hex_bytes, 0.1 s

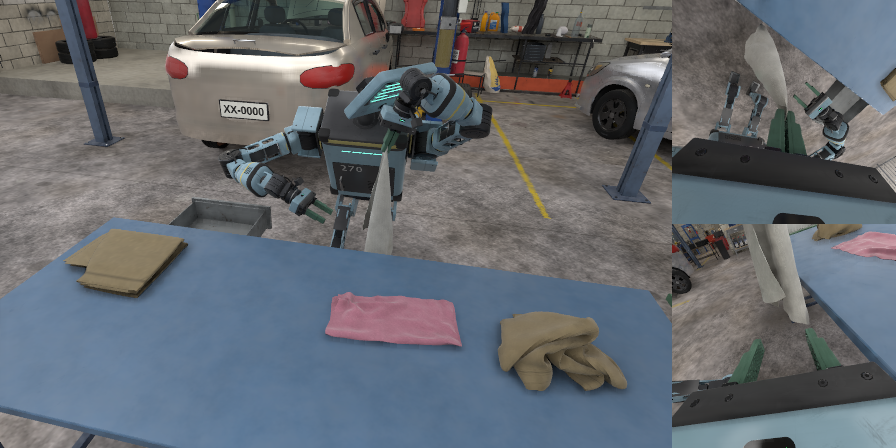R -22 718 1267, 86 37 -34, -37 1 -93, 59. L 164 437 1198, -31 94 12, -95 -29 -13, 2. Base. Camera 1588, 1 51 86, 100 -2 0

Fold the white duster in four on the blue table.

8008008008008008007727F88077F87D87E171DFFF800800800
